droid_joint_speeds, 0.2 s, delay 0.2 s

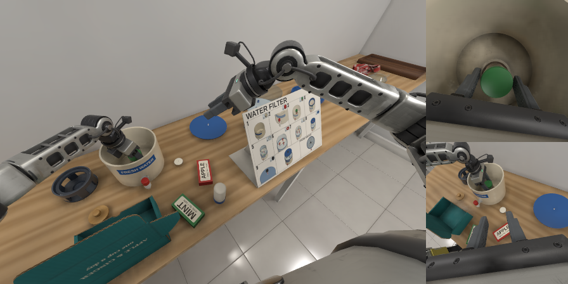R joints 61 58 -54 117 -95 59 -5, 467 -124 319, 39 62 -68, 85 -53 0, 35. L joints 62 24 -73 55 -110 65 -16, 591 161 68, 18 -18 -97, -70 -71 0, 62. Torso joints 483. Base. Camera 116 -23 576, 66 -20 -73, -29 -96 0

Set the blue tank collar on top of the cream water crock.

[0.00, 0.00, 0.00, 0.01, 0.00, 0.00, 0.00, 0.68, 0.15, 0.14, 0.03, 0.31, 0.03, 0.23, 0.16, 0.44, 0.000, 0.000, 0.000, 0.00]
